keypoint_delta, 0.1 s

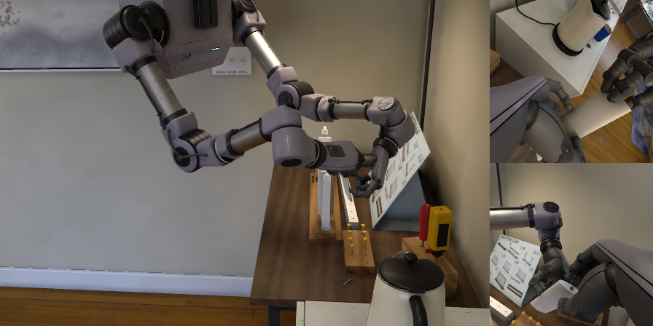R 220 521 1236, 22 77 60, 94 -33 8, 27, tips 15 26 124, 22 68 125, 5 68 126, -11 40 66, -27 37 59. L 235 583 1281, -94 32 -9, -27 -60 75, 25, tips 16 -20 109, 23 -75 109, 5 -46 63, -12 -43 56, -28 -40 51. Base. Camera 853, -1 37 93, 100 3 0

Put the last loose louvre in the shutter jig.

R500500500504498500495501499t500501500i500499500m500498500r500500500l500501499 L500500500504509489496491511t502491498i499507498m500500500r500500500l500500501 B500500500
